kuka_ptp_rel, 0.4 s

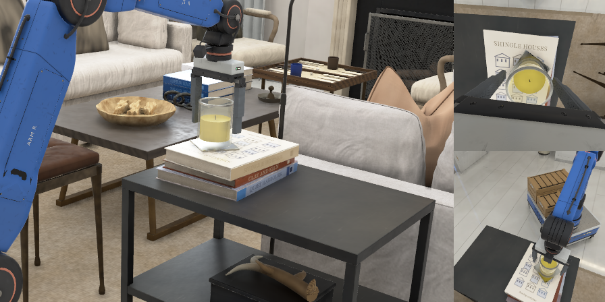R joints 46 20 84 0 75 4, 767 -597 774, 0 -1 -100, 77 64 -1, 128. Camera -1066 -312 1278, 94 -16 -30, -15 -99 5

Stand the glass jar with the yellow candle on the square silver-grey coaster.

PTP_REL {A1 0.01, A2 -0.48, A3 -9.71, A4 0.01, A5 10.19, A6 -0.09}
